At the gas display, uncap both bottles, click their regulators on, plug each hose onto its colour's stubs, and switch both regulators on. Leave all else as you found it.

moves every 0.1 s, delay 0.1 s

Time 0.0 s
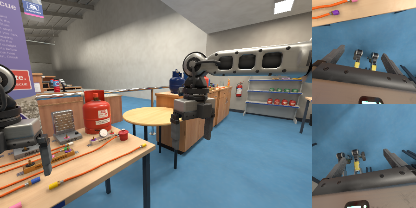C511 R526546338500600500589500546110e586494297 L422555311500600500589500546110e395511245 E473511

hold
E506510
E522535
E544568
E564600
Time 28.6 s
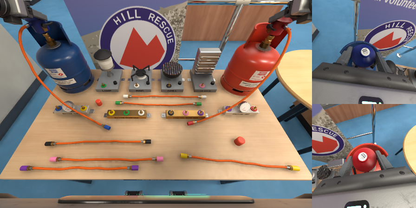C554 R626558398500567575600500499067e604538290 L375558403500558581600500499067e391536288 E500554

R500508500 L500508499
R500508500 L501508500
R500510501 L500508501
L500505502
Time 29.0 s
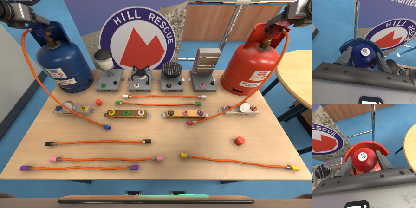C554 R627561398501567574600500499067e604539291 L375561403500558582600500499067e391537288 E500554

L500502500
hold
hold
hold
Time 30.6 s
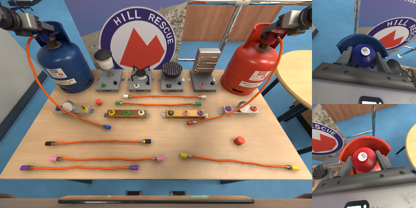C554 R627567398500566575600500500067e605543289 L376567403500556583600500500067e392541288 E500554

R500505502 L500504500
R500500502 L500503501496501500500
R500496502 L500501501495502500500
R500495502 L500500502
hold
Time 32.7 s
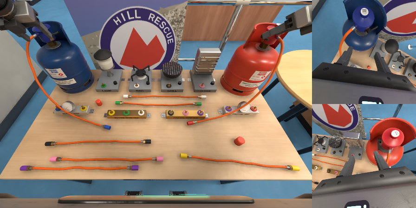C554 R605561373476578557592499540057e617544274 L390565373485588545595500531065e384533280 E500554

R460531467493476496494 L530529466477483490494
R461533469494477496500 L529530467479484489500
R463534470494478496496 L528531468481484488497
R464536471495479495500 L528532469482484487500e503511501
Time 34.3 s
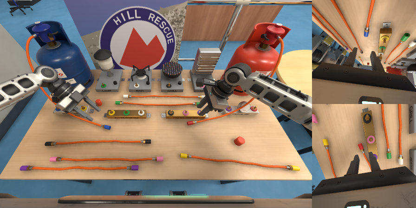C554 R547623327474597499496500600029e607566272 L436622321560576475536502593040e384559268 E500554

R496524496500493498497 L504524495499495494497
R500513500500497499497 L501513499499498497497
R500504501500499500497
R500500500
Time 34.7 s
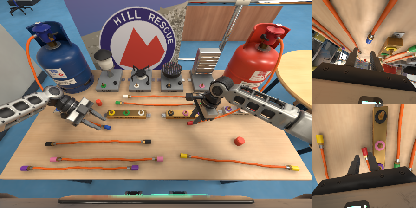C554 R544635324479598496484500599026e603570273 L439632317570568478527502596037e386564266 E500554

hold
hold
hold
R499506501 L500508503501501500500
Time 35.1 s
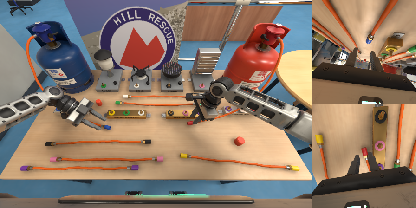C554 R544635324478598496484500599026e603570273 L439632317570568478527503596037e386564266 E500554

R498513502500499500500 L501515506502501500500
R497518501500498500500 L502520506502501500500
R498518501 L501520504
R500516500 L500517502501500500500
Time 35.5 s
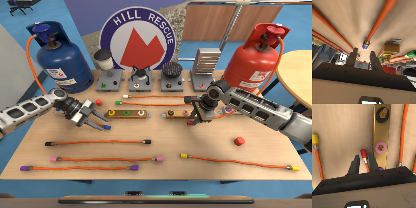C554 R543640325478598496482500598026e601572274 L440639319570568479528500596037e389567268 E500554

R500513500 L500513500
R500509500 L500509500
R500506500 L500506500500500500489
R500503500 L500504501
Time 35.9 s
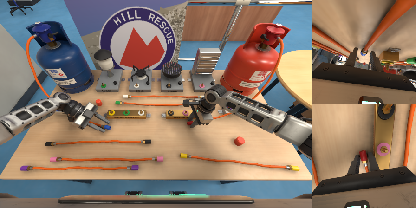C554 R543645325478598496482500598026e599574273 L440644320570568479528500596028e393570269 E500554

R500502500500499500474 L500502500500500500472
hold
R500501500 L500501501
hold
hold
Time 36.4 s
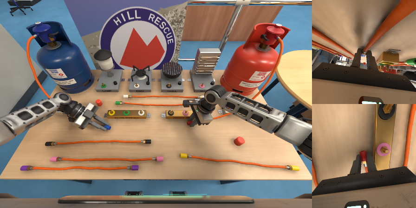C554 R543645325478598496481500598017e599574273 L440644320570568479529500596017e393571269 E500554

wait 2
R500490500500499498500 L500490500501501502500
R500478500501498496500 L500478500501502504500
R500464501502497495500e507485509 L500465500502503505500
R501457500501496494500 L500458500502504506500
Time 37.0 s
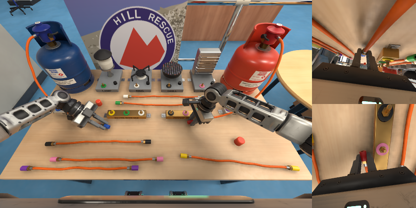C554 R543641325481598496480500598017e600573274 L440640320568570479530500595017e390568268 E500554

R504452503501495492500 L497454501503505507500
R510453505502494490500 L492455503503507509500e486472502
R524462512504492485500 L482463508505510513500e491475506
R537474519506490481500 L473473513507512516500
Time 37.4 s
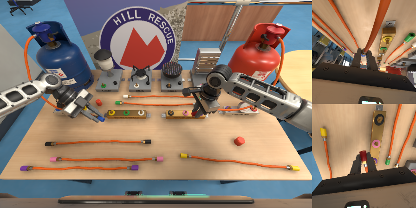C554 R545622326493600498473500596017e603565279 L438621320558578478537499593017e383557267 E500554

R546487525508490480500 L466486515509513517500
R551498526508490480500 L464496516510514517500
R552504526509490481500 L464501515510513516500
R551506526510488481500 L465501514511513516500
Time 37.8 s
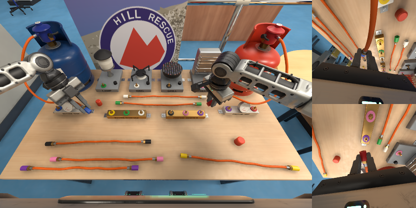C554 R563615336520598509459500591017e605558282 L425614326533592480554499584017e382551270 E500554

R551507526511487482500 L465501513512513516500
R548507527512486482500 L465501513513512515500
R541506529513485482500 L463501515515512515500
R534503529515484481500 L461500516517513516500
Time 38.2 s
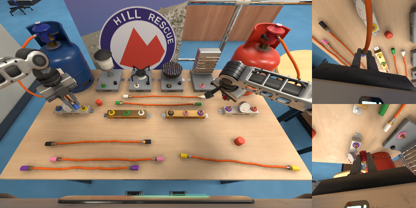C554 R585618347542586529443500582017e609556278 L410615332509599492569499573017e380548269 E500554

R529499523517483482500 L460499516518513516500
R529496513518482483500 L461497515519513515500
R534492499517483486500 L464494511520512514500
R538489487516484488500 L468491508519512512500
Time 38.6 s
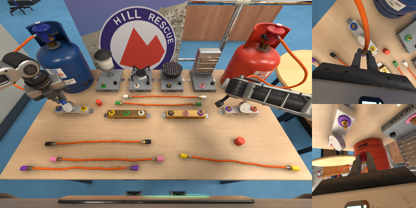C554 R600617356551560562423500563017e616554269 L391614339485596523583500556017e375544259 E500554

R539488480515486490500 L472492506517510510500
R537490477514487492500 L475494505515509509500
R536494478513488493500 L478499504515508507500
R533501480512489494500 L480505504514508506500
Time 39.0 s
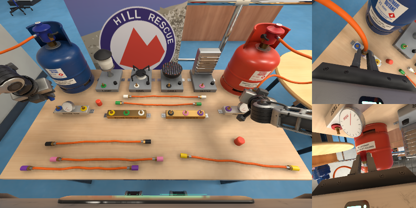C554 R615613349544541580413500549017e623549257 L381611342477586545590500544017e372540252 E500554

R525513487510491495500 L485516504511506505500
R516522494507494497500 L490526504508505503500
R508527500505496498500 L495531503505503502500
R503526502503498499500e491518512 L497528502503501501500
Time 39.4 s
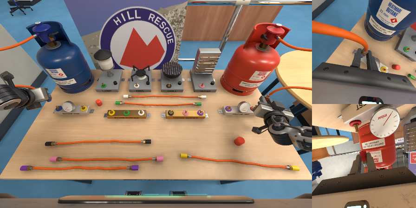C554 R626618343536526590407500537017e625549251 L374617344477576561594500535017e371540249 E500554

R500520502 L500521502501501501500
R500512502501500499500 L500514501e503506506
R500507501 L499507500e502503505
R500502500500500500500 L500502500501500500500e500499502
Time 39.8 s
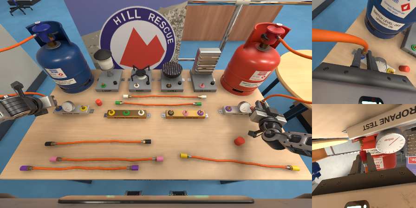C554 R627627344534522591406500535017e621555255 L374627344477574564594500533017e373545251 E500554

R500500500
hold
hold
hold
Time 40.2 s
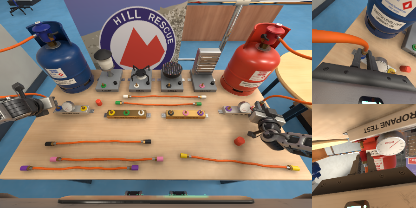C554 R627627344534522591406500535017e621556255 L374628344477573564594500533017e373545252 E500554

R500500501
hold
R500500501
hold
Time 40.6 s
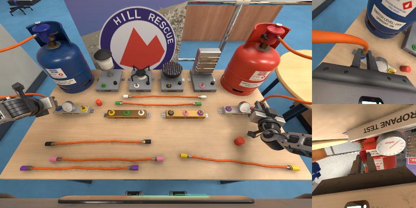C554 R627627344534522591406500535017e621556255 L373628344477573564594500533017e373545252 E500554

hold
hold
hold
R499502500 L500502500
R498504500 L500504500
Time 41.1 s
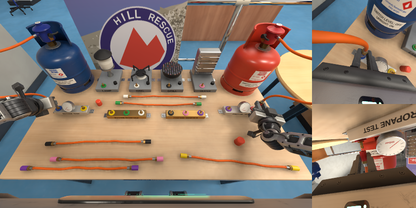C554 R627627344534522591406500535017e621556255 L373628344477573564594500533017e373545252 E500554

R498506500 L500506501
R500506500 L500507501
R500507500 L500507501
R500507500 L500507501
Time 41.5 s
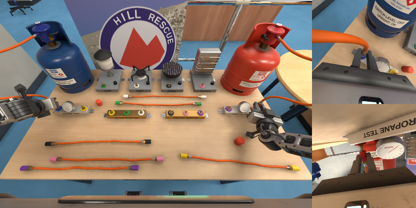C554 R627630344534522591406500535017e620557256 L373630345477573564594500533017e374547253 E500554

L500504501
R499503500
hold
hold
R498510499 L500510500
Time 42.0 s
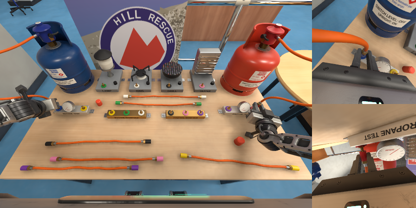C554 R627631345534521591406500535017e619559257 L373631345477573564594500534017e374547253 E500554

R497517497 L501517499
R496522496 L502522498
R495525495 L502525497
R495525495 L502525497
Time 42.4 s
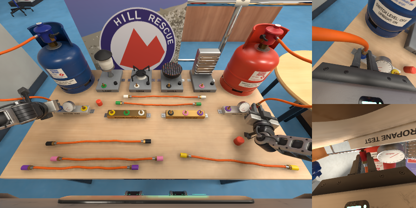C554 R627633346535516592407500536017e617563259 L373634346477571567594499533017e375551255 E500554

R495522495 L502520497
R497512497 L501512499
R499505500 L500505500
R500503500 L500503501
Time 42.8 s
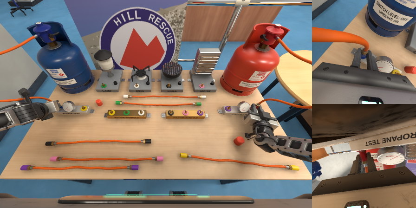C554 R627633345535518592406500535017e617563258 L373633345477571566594500533017e375550254 E500554

hold
hold
R500500500 L500500501
R500497500 L500498501
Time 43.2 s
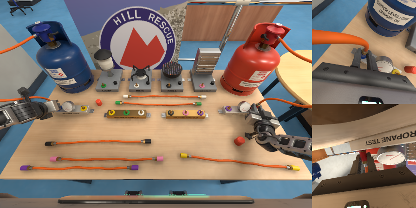C554 R627633345534521592406500535017e618561257 L373633345477573565594500533017e375549253 E500554

L500497501
hold
hold
R500498500500500500514 L500499501500500500514
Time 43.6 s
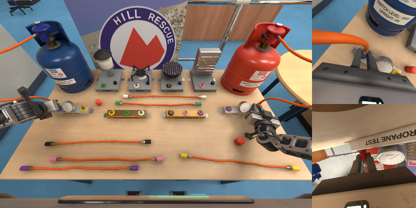C554 R627633344534523591406500535017e619560256 L373633344477574564594500534017e374549253 E500554

R500500500 L500500501
R499502498 L500502498
R498502496 L501502496
R497499488 L503499488
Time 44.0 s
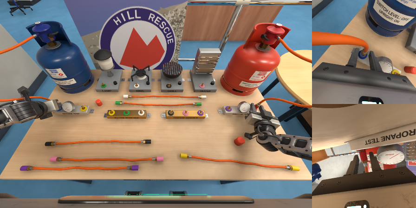C554 R626633344534522591406500535031e619560256 L373633344477573564594500534031e375549253 E500554

R495497478 L506497478
R491495467 L511496467499501501500
R488492462498502501500 L519496462497503503500
R484489467495505502500 L532497470492507508500
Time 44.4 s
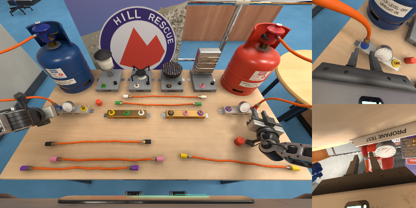C554 R623631333534523591406500535031e621557252 L377632334477574563595502533031e372545248 E500554

R481488479493508503500 L543500482487512513503
R480488491491510504500 L550503495484515514500
R481487498490511505503 L551504502482517514500
R481487501489512506500 L551504507481518513500
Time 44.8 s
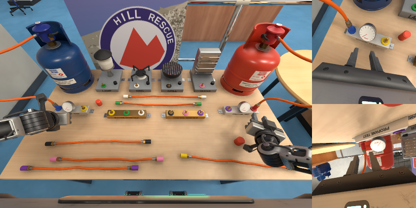C554 R614625325545537581413500548034e625551249 L398632328473582551596526509034e374549252 E500554

R480487503489512507500 L549504510481519512500e520523537
R477487504489513509500 L544503513481520511500e523518540
R475486505488515510500 L538502515481520511503
R471485506487517512500 L531502519481520510500
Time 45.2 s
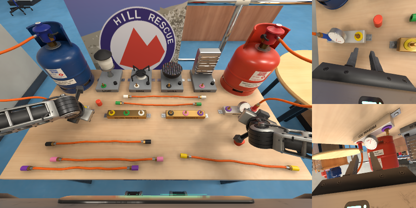C554 R606621326553553566422499562034e624550252 L415633332472588537590538477035e381556264 E500554

R469486508487518514503e488507530 L524500522482520509500
R466490512487518515500 L520495525483521507500
R464495516488519515500 L519492527483522506500
R462503519490520516500 L520488528483523506500
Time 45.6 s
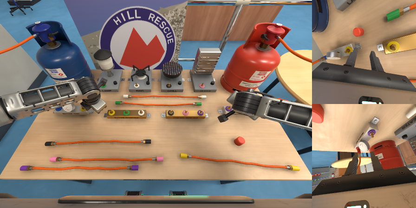C554 R593615331553574540441499580037e619553264 L426632341469593522572538442037e392559279 E500554

R460509522492519516500 L521486527484524506500
R460512524493519515500 L523487523485525505500
R461514526493519515500 L524490518486526505500
R462516526495518515500 L526495514486526505500
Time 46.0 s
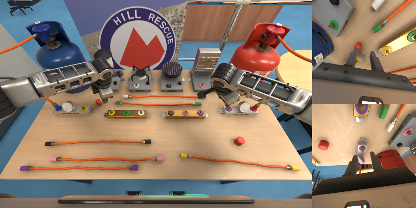C554 R576618341543589516466499594037e605561279 L435627352468594511543525414037e405557292 E500554

R463518526496517515500 L527499510486525505500
R465523525497517515500 L526506506486525504500
R469526522498516514500 L523513504487523503500
R482526514500511510500 L514518503491516502500
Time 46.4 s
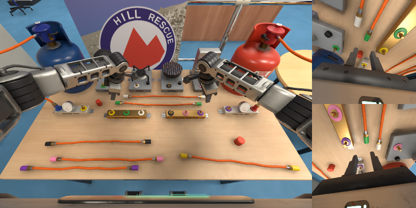C554 R560627352524597501492501600037e588566290 L446628356464593504507507401037e419556300 E500554

R495522505501505505500 L506518501495508501500
R501513500501502502500 L500512500498503500500
hold
hold
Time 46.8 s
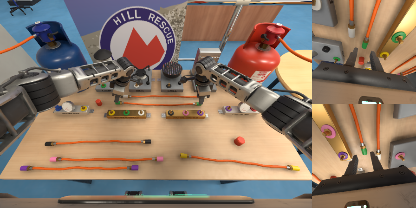C554 R557634354517599500500500600037e582569291 L449634356464593502496500400037e427558301 E500554

hold
R500512500 L500512499
R500523501 L500523499500499500500e511507499
R500526501 L500526499
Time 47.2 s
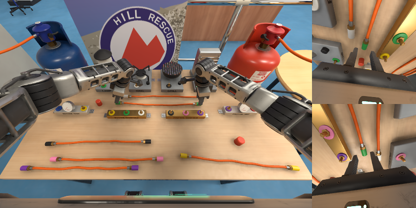C554 R557638354517599500500500600037e581569291 L448637356464593502496500400037e428559301 E500554

R500520500 L501520500
R500513499 L501514500
R499507500500501500489 L500507501500500500489
R500504500 L500503500
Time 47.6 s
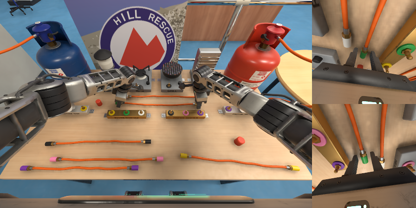C554 R557645354517599500500500600037e577572291 L449645356464593501497500400037e433563301 E500554

R500502500500500500469 L500502500500500500474
L500501500
hold
hold
R500490499 L500489500
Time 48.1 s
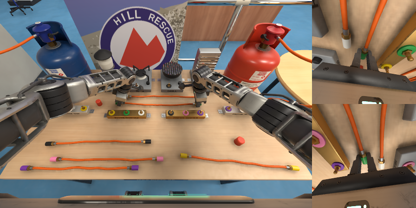C554 R557645354517598500500500600017e577572291 L449645356464593501497500400017e434563301 E500554

R499478499 L501477500
R499464501 L501464500
R498456500 L501457499
R498452500 L502453499
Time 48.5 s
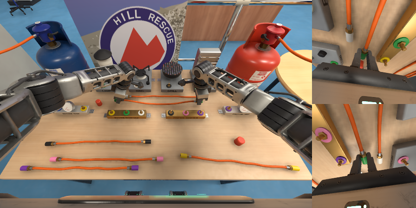C554 R557634354517598500500500600017e582568291 L449634356464593502497500400017e426557302 E500554

R498451498e513483505 L503452498e485477505
R496453492 L506454491
R495457483 L509459483499501501500
R495476469500499500500 L512476469499502502500
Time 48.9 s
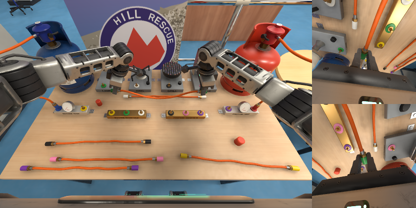C554 R556616353517598500500500600017e586563293 L450616354464593502497501400017e421550303 E500554

R495496456 L515494457500501502500
R496508449499499500500e524507478 L520506452
R496510449e525501479 L521508455499500501500e499504498
R498509453499501501500e521501480 L508509457e492498497
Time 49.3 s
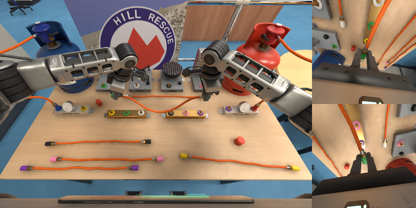C554 R554611336518598501499499600017e595565286 L457611338462592503495501400017e416551301 E500554

R499507459 L491508459499499499500e479499490
R499507468 L477508464499498498500e469502483
R500509476 L472510470500498498500e468502480
R501517484 L475517478500498498500
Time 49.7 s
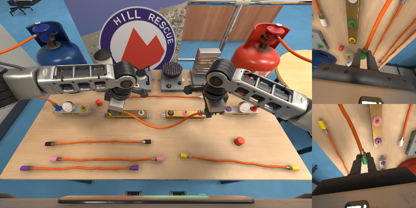C554 R553614319517599501499499600017e603566278 L455614321462592502496500400017e408551297 E500554

R501525489 L482525484
R500530493 L489530491500499500500
R500530497500499500500 L494530496
R500529499 L498528498
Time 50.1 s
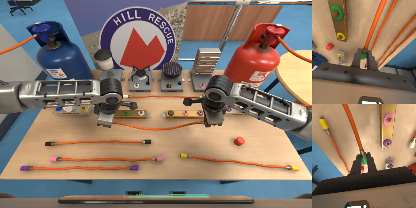C554 R553624313517599500499500600017e604569273 L446624314463593501498500400017e401554291 E500554

R500527499 L500526500
R501524500 L500525500
R500523500 L500523500
R500521500 L500521501
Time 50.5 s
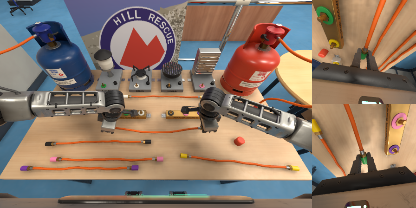C554 R553636313517599500499500600017e602572272 L446636313463593501498500400017e403559289 E500554

R500519500 L500519500
R500515500e495508496 L500515500
R499510500 L501510499
R500505500 L501505500
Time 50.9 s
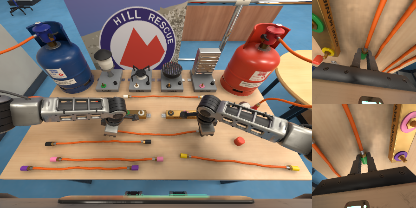C554 R553644313517599500499500600017e600575270 L446644313463593501498500400017e405563289 E500554

hold
hold
hold
R500500500500500500519 L499500500500500500519
